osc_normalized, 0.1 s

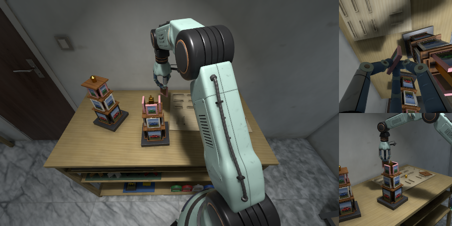R 585 -162 292, 4 -3 -100, -24 97 -4, 4, tips 0 -15 146, 6 5 144, -5 5 145. Base. Head -34 47. Camera 35 166 764, 56 -38 -74, -56 -83 0

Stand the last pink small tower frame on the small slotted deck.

[-0.033, 0.067, 0.043, 0.000, 0.007, 0.213, 1.00, 0.000, 0.000, 0.000, 0.000, 0.000, 0.000, 0.000, 0.000, 0.000, 0.000, 0.000, 0.000, 0.000, 0.000]
